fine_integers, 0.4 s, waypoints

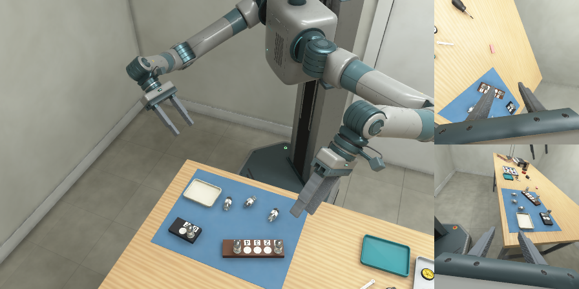R 569 216 986, -39 68 -62, 82 56 9, 65. L 381 756 1113, 57 20 -80, 74 30 60, 65. Camera 713 1228 1891, -18 -69 -70, -95 30 -5
56863,21649,98600,-10405,-20758,-6160,6459,38058,75607,111346,15047,22024,7180,6527

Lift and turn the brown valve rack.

55654,28813,93069,-10422,-21065,-4750,6458,42434,73566,104268,10073,24483,3174,6527
